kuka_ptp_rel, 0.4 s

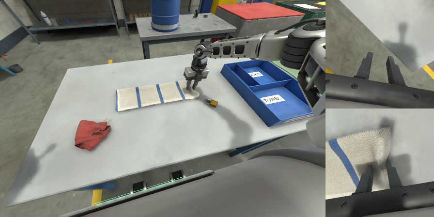R joints 90 43 -115 73 -79 65 -151, 525 -289 19, 0 6 -100, -4 -100 -6, 28. L joints 58 96 -59 120 79 -82 -37, 350 454 149, 18 17 -97, -86 -45 -24, 31. Torso joints 410. Base. Head -14 54. Camera 111 -18 454, 57 -14 -81, -24 -97 0

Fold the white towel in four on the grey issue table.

R: PTP_REL {A1 -0.01, A2 -0.68, A3 0.05, A4 0.24, A5 -0.28, A6 -0.10, A7 0.99}
R: GRIP(9.5)
